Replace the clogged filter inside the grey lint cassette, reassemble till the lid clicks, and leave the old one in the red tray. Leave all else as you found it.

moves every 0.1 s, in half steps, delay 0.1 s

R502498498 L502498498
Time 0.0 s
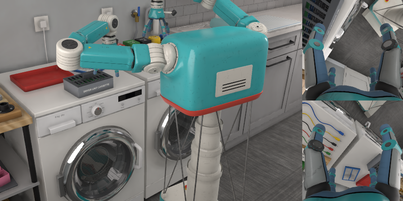C525 R509604676500600500415500448126t500427623i572500623m500572623r428500623e579562694 L458631614501600501585499552126t500573623i573500623m500427623r427500623e429593548

B502500506
B508500520
R498498500 B515501539
L498498498 B520502553
B522503557
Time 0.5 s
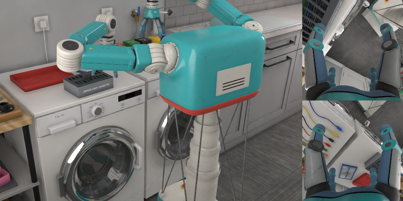C525 R501604675500600500419499441126t500427623i572500623m500572623r428500623e572562697 L455631609500600501581499559126t500573623i573500623m500427623r427500623e431592544

B521504549
B517506531
B510508509
R504496499 L500498502
hold
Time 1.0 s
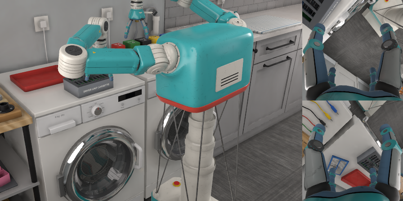C525 R485605672500600500428500430126t500427623i572500623m500572623r428500623e550562704 L449631600501600501572499570126t500573623i573500623m500427623r427500623e437592529

hold
hold
L500498500
hold
hold
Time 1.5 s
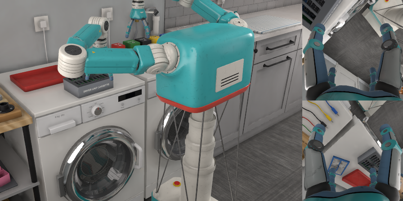C525 R487604672500600500428500431126t500427623i572500623m500572623r428500623e551562705 L450631601501600501572499569126t500573623i573500623m500427623r427500623e436593531

hold
hold
R492504497494506503500 L495498509500490500500t500495500i495500500m500505500r505500500 B500500500
R479510493489512506500 L490500517500478500500t500488500i488500500m500512500r512500500
R466520490481516509500 L482500529500464500500t500488500i488500500m500512500r512500500
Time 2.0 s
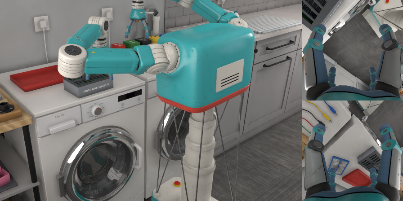C525 R486605672498600497426497433126t500427623i572500623m500572623r428500623e551563705 L449631602501600501569499573125t500569623i569500624m500431624r431500624e435593531

R456526488475522511500 L475502540500452500500t500491500i489500500m500511500r511500500e485504536
R446536485470528514500 L472502548500444500500t500494500i489500500m500511500r511500500e484500545
R439540482466530517500 L469502551500438502500t500495500i489500500m500511500r511500500e483506551
R433544479466530517500 L467502553500436502500t500495500i491500500m500509500r509500500e483504553
R432546477466530517500 L467502553500436502500t500494500i496500500m500504500r504500500e486496548
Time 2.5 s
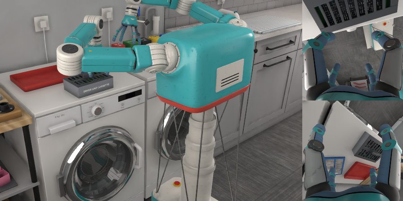C525 R471614668483595473415472456126t500427623i572500623m500572623r428500623e548573707 L442633614500600500526500596092t500555624i551500623m500449624r449500623e431595542

R436548476464532517500 L469502553500436500500t500493500i497500500m500503500r503500500e489496550
R440548476462534517500e495538507 L469502553500434500500t500499500i492500499m500508499r508500499e491506552
R446548475462534517500 L469502553500434502500t500486498i472500494m500528494r528500494e493508551
R452544476464534517500e500576514 L469502551500436502500t500497500i501500500m500499500r499500500e498492547
R465542477468530516500 L470502548500442502500e497488541
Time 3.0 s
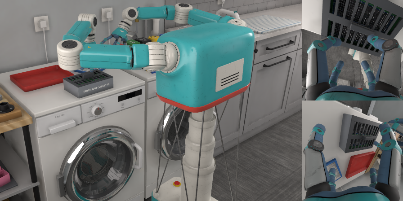C525 R454627661458578453413451496126t500427623i572500623m500572623r428500623e545585708 L433634628500600500467500594063t500543623i533500621m500467621r467500621e428596556

R473534481472526514500 L474502544500448502500
R482520484479520511500 L480498533502458502500t500502500i506500500m500494500r494500500
R490518487485514508500 L489498520502472500500
R495508493 L495498511500486500500
L498498502
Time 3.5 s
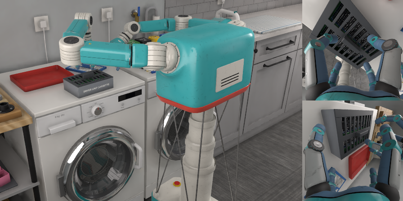C525 R447635657442562447420444523126t500427623i572500623m500572623r428500623e547600711 L427635638500600500434500575079t500547623i547500623m500453623r453500623e428594566

R502496498500500500500
hold
R502498500
L502498500
hold
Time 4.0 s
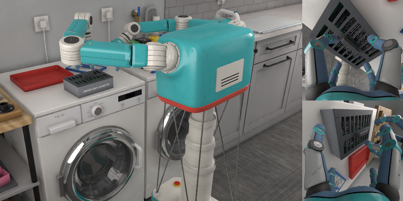C525 R447635657441562447420444524126t500427623i572500623m500572623r428500623e547601711 L427635638500600500433500575080t500547623i547500623m500453623r453500623e428594567

R502496498
L504494497
R502496498
hold
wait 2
R501498496 L506522497502498500500t500495500i495500500m500505500r505500500
